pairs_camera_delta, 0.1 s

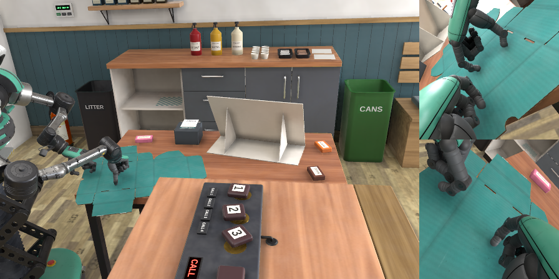R -383 161 1579, 5 91 42, -11 -41 90, 42, tips 15 8 118, 15 86 119, 6 44 74, -10 40 66, -22 39 60. L -528 150 1622, 20 88 42, -98 17 10, 29, tips 16 -17 107, 16 -77 108, 6 -44 74, -10 -40 66, -22 -39 59. Base. Camera 814, -5 -90 -43

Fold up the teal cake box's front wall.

R: position x=+1 y=+9 z=+2 rotation rx=-0.8 ry=+0.0 rz=+0.2 grip=+1 thumb thumb_x=-1 thumb_y=+0 thumb_z=+1 index index_x=+0 index_y=+1 index_z=+1 middle middle_x=+0 middle_y=+0 middle_z=+1 ring ring_x=+0 ring_y=+1 ring_z=+0 little little_x=+0 little_y=+0 little_z=+0 | L: position x=+4 y=+7 z=+2 rotation rx=+0.1 ry=+1.4 rz=-1.8 grip=-1 thumb thumb_x=+0 thumb_y=+0 thumb_z=+0 index index_x=+0 index_y=+0 index_z=+0 middle middle_x=+0 middle_y=+0 middle_z=+0 ring ring_x=+0 ring_y=+0 ring_z=+0 little little_x=+0 little_y=+0 little_z=+0 | base forward=+0 left=+0 turn_left=+0.0
